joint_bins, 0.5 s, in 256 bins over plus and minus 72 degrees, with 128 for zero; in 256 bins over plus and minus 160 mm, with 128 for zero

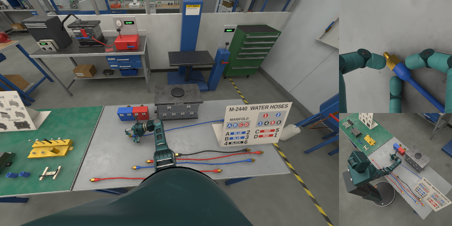R joints -24 28 52 82 -80 81, 427 374 11, -18 62 -77, 21 -74 -64, 31, tips 0 -24 136, 21 12 136, -21 12 136. Torso joints 728. Base. Camera 104 17 767, 61 14 -78, 22 -98 0

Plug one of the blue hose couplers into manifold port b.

128 129 124 128 128 125 25 128 134 128 123 125 128 131 126 128 128 128 128 128
